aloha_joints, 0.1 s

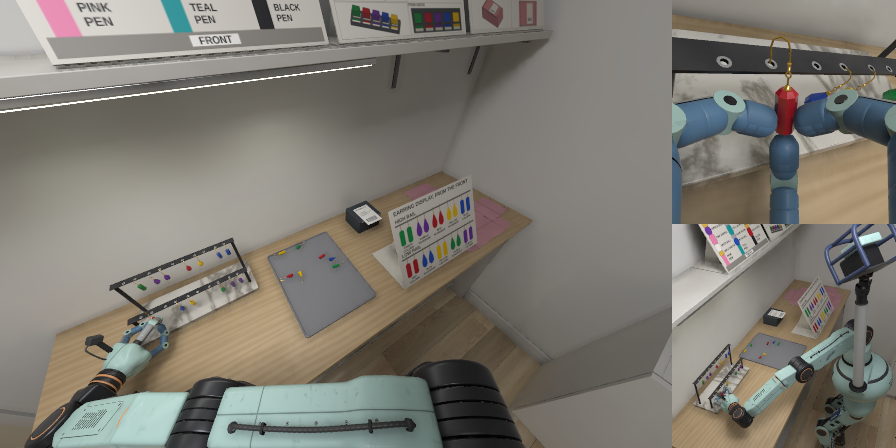R joints -57 90 22 100 -84 28, 548 464 74, 81 -51 -29, -55 -84 -3, 11, tips 0 -13 132, 13 8 132, -11 7 132. Torso joints 284. Base. Camera 42 167 739, 61 -38 -70, -53 -85 0
[-0.991, 1.571, 0.388, 1.737, -1.472, 0.482, 0.08, 0.000, -0.013, 0.132, 0.013, 0.008, 0.132, -0.011, 0.007, 0.132, 0.284, 0.000, 0.000, 0.000]

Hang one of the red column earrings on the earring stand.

[-0.990, 1.564, 0.402, 1.732, -1.469, 0.492, 0.07, 0.000, -0.012, 0.131, 0.012, 0.007, 0.132, -0.011, 0.007, 0.131, 0.284, 0.000, 0.000, 0.000]
